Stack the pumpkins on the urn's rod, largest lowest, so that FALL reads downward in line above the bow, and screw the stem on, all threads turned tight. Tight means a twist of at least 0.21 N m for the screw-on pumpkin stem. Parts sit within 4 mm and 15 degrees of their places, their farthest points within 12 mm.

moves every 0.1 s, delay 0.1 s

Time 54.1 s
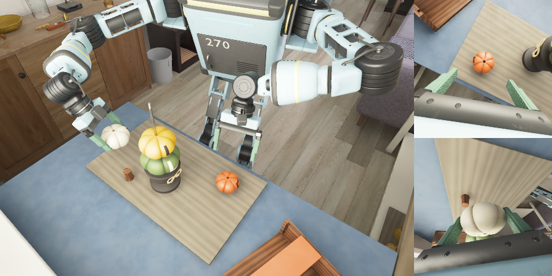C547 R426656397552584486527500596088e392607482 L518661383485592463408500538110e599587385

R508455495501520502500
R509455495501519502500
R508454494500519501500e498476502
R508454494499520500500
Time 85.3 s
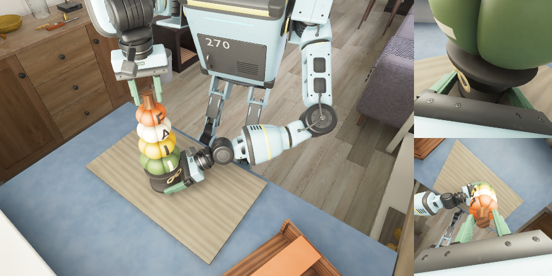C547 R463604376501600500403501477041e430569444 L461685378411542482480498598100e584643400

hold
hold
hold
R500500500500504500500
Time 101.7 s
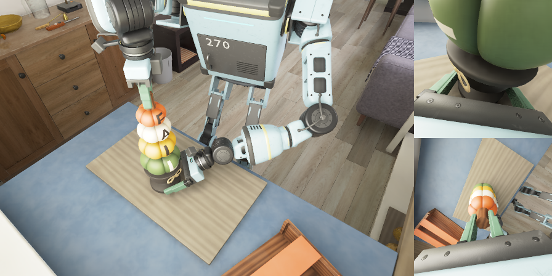C547 R463605376501600500518500598024e430565445 L461685378411542482480498598100e584642400

R501501500501556500500
R501501500501556499500
R500501500500556499500
R500501500501556499500e501493503
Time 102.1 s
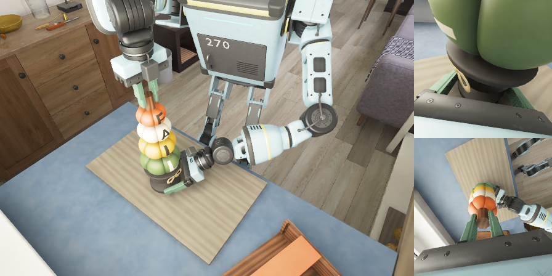C547 R463605376501600500585500553024e431564445 L461685378411542482480498598100e584642400

R501501500501556499500
R501501500501557499500
R501501500501556499500
R501501500500556499500
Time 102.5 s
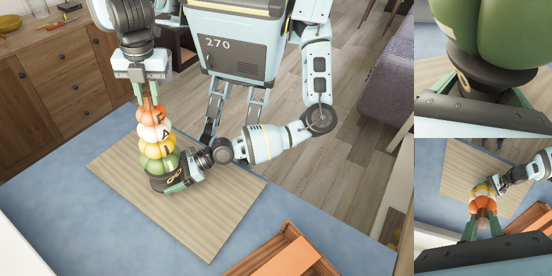C547 R463605376501600500599499483024e431561446 L461685378411542482480498598100e584642400

R501501500500556499500
R501501500500557499500
R501501500500556499500
R500501500500556499500e503491503
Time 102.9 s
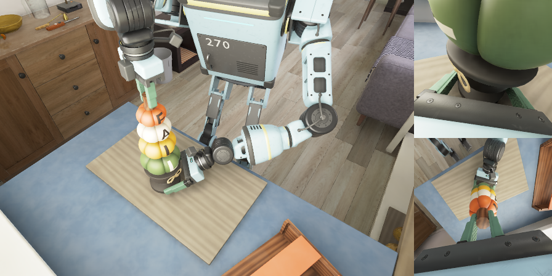C547 R463605376501600499554499416024e432559447 L461685378411542482480498598100e584642400

R500501500500556499500
R501501500500556499500
R500501500500556500500
R500501500500556500500
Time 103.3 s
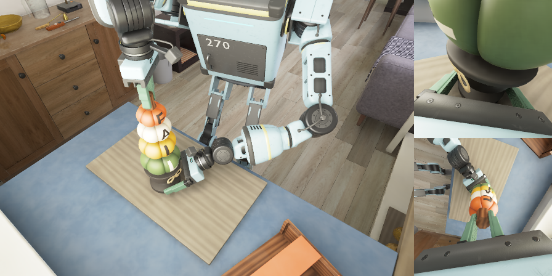C547 R463605376501600499475499403024e433555448 L461685378411542482480498598100e584642399

R500501500500553500500
R501501500500533500500
hold
hold
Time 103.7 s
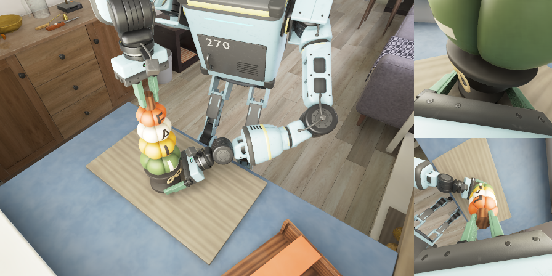C547 R463605376501600499424500435024e435553449 L461685378411542482480498598100e584642400

R500501500500500499500
hold
R501501500500500500517
hold
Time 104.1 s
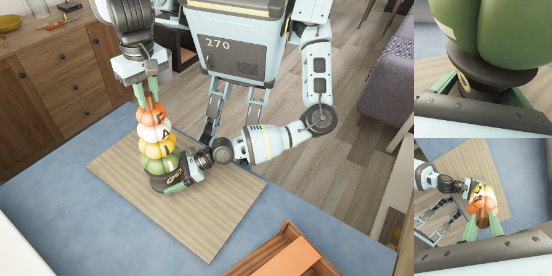C547 R463605376501600499424500435027e435553449 L461685378411542482480498598100e584642400

R500501500
hold
R499500500500496499500
R500500500500477500500
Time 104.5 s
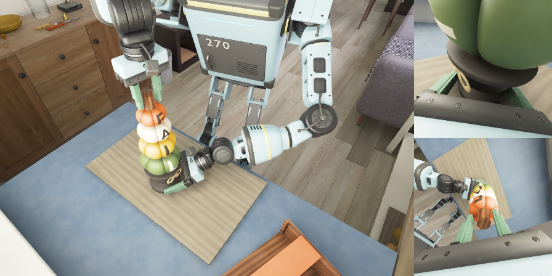C547 R463605376501600499425500434041e435553449 L461685378411542482480498598100e584642400

R500500500500456501500
R500499500500445501500
R499499500501444500500
R499500500501444500500e498506498
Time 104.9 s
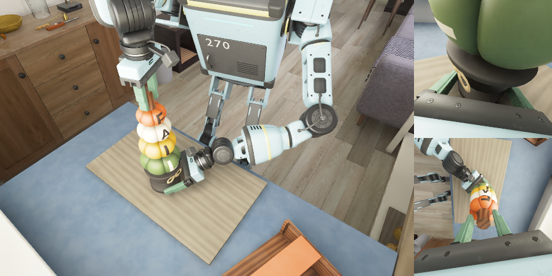C547 R463605376501600499478499402041e433555448 L461685378411542482480498598100e584642400

R500500500500444501500
R500500500499444501500
R500501500500444501500
R499500500500444500500
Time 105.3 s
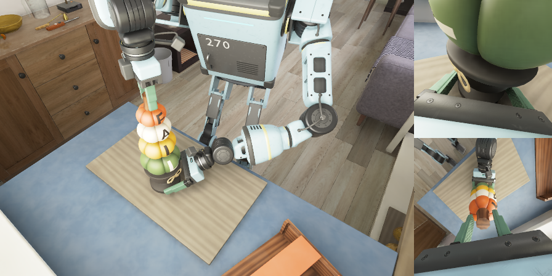C547 R463605376500600499565500424041e432559447 L461685378411542482480498598100e584642400

R500500499500443500500
R500500500500444501500
R501500500500444501500
R500500500500444500500e498503500
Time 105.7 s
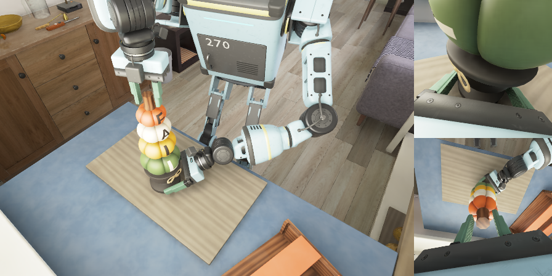C547 R463605376500600499599500487041e431561446 L461685378411542482480498598100e584642400

R499500500500444500500
R500500500500444501500
R500499500500444501500
R500500499500444501500
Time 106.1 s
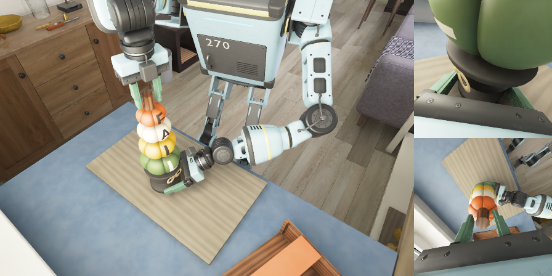C547 R463605376500600498570502572041e430564446 L461685378411542482480498598100e584642400

R500500500500444500500
R500500500500444500500
R500500500500448501500
R500500500500467501500
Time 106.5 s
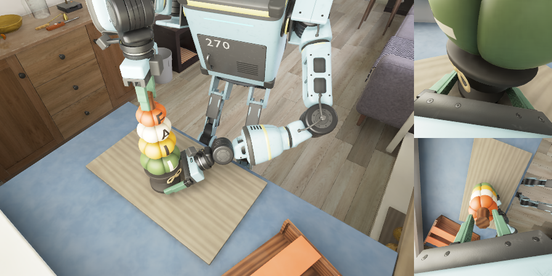C547 R463605376500600498497502600041e429566445 L461685378411542482480498598100e584642400

R500500500
hold
hold
R500500500500500500460
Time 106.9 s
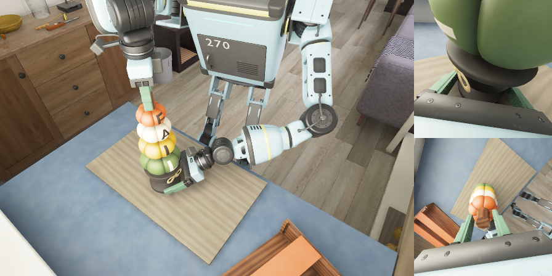C547 R463605376500600498486502599041e430566445 L461685378411542482480498598100e584642400

hold
hold
hold
R500500500500504500500
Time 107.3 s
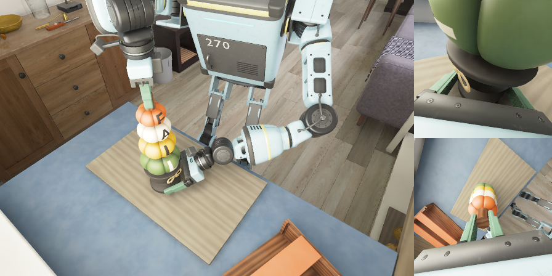C547 R463605376500600498485502599024e430566445 L461685378411542482480498598100e584642400

R500500500499523499500
R500500499499544499500e500494502
R500500499499554499500
R500500499499552499500
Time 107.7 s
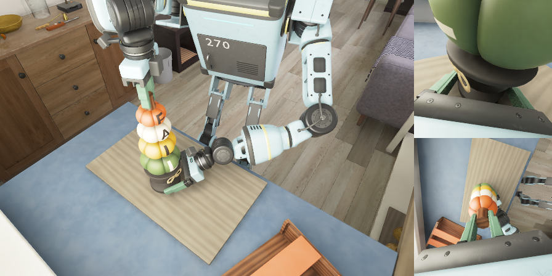C547 R463605376500600499529501596024e430565445 L461685378411542482480498598100e584642400

R500500500499532499500
R500500500499512499500
R500500500499502500500
hold
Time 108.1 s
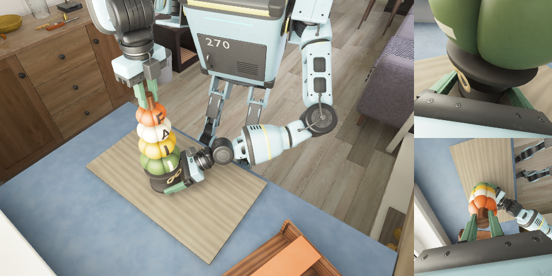C547 R463605376501600498563501578024e430564446 L461685378411542482480498598100e584642400

hold
R500500499499523500500
R500500499499546499500
R500500500499556499500e501492502
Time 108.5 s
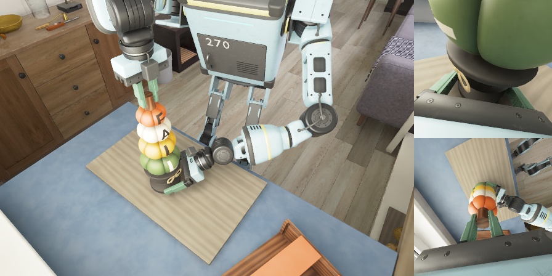C547 R463605376501600498584501554024e430564446 L461685378411542482480498598100e584642400

R500501500500553499500
R500501500500534500500
hold
hold
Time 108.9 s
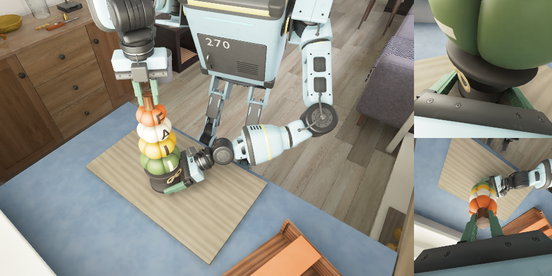C547 R463605376500600498600500507024e430562446 L461685378411541483481498598100e584641399

hold
R500500499500516500500
R500500499500528500500
R500500499500522500500
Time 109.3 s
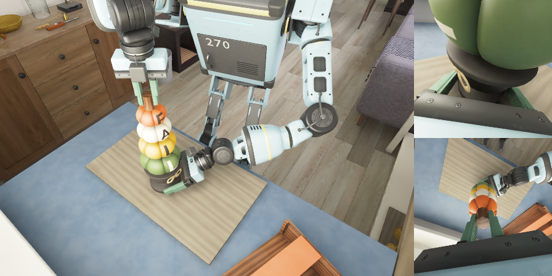C547 R463605376500600498600500494024e430561446 L461685378411541483481498598100e584641399

hold
hold
hold
R500501501499521500500
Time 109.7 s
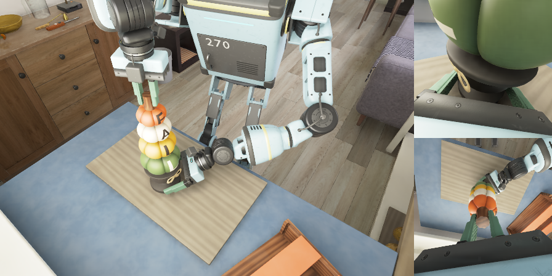C547 R463605376500600498598500481024e431561446 L461685378411541483481498598100e584641399

R500501501499539499500
R500501500500529499500
R500501499500511499500
hold
